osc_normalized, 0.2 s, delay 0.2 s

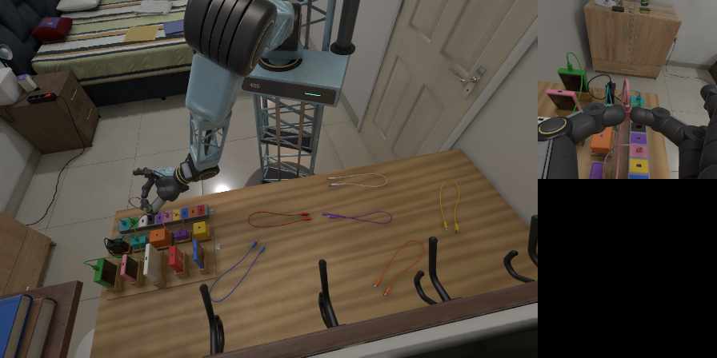R 608 -334 270, 41 -77 -48, -86 -50 7, 5, tips 0 -15 159, 30 103 172, 0 13 160, -30 112 168. Camera 904 253 1016, -54 -21 -81, -31 95 -4

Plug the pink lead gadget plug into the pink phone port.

[0.321, -0.015, -0.035, -0.001, -0.013, -0.001, 1.00, 0.000, 0.007, -0.009, 0.000, -0.006, 0.003, 0.000, -0.012, -0.009, 0.000, -0.025, 0.020]
